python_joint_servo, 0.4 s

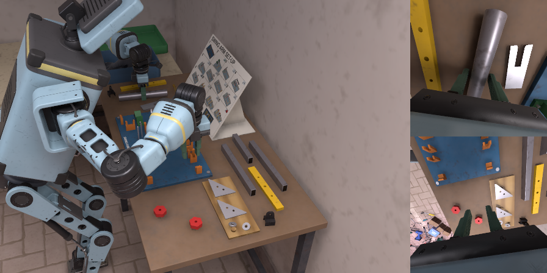R joints 120 76 -77 121 -82 103 -46, 403 -378 186, 0 0 -100, 100 3 0, 33. L joints 94 67 -79 129 76 -88 57, 382 289 19, 0 0 -100, -9 -100 0, 44. Torso joints 396. Base. Camera 92 -1390 1036, 27 76 -60, 95 -32 2
right.servo_j([2.102, 1.334, -1.344, 2.106, -1.424, 1.799, -0.811])
right.gripper.move(0.033)
left.servo_j([1.633, 1.163, -1.375, 2.260, 1.322, -1.532, 0.995])
left.gripper.move(0.044)
torso.move(0.396)
base.move(0.000, 0.000, 0.000)

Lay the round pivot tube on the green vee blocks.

left.servo_j([1.640, 1.164, -1.369, 2.264, 1.332, -1.540, 0.995])
left.gripper.move(0.000)
